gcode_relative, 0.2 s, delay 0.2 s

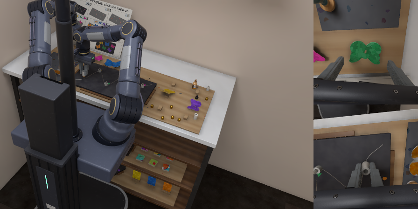R 382 182 918, 0 0 -100, 1 100 0, 17. L 607 394 920, 0 0 -100, 14 99 0, 95. Base. Camera -795 -530 1905, 74 18 -65, 34 -93 13

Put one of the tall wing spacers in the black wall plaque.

T1 G91 G1 X0.0 Y-0.1 Z-4.5 A0.0 B0.0 C0.0 S13.2
